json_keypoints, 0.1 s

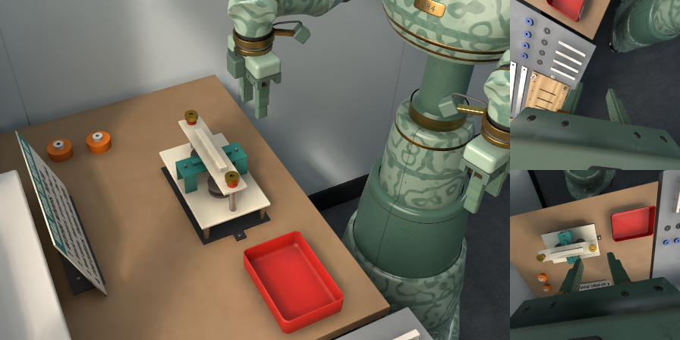R 412 -165 337, -1 0 -100, 32 95 0, 44. L 356 259 357, 0 0 -100, -99 11 0, 44. Base. Camera 1084 476 1059, -52 -50 -69, -69 72 0
{"right": {"points": [413.2, -165.1, 457.5, 401.9, -195.7, 337.6, 422.3, -134.8, 337.4]}, "left": {"points": [356.2, 258.8, 477.4, 324.1, 262.7, 357.5, 387.6, 255.8, 357.3]}, "base": [0.0, 0.0, 0.000]}

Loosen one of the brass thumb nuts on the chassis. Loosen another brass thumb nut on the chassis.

{"right": {"points": [420.0, -146.1, 465.1, 407.4, -176.2, 345.2, 430.4, -116.3, 345.0]}, "left": {"points": [356.8, 224.2, 475.7, 331.5, 242.7, 355.6, 383.1, 205.0, 355.9]}, "base": [0.1, 0.1, 0.000]}
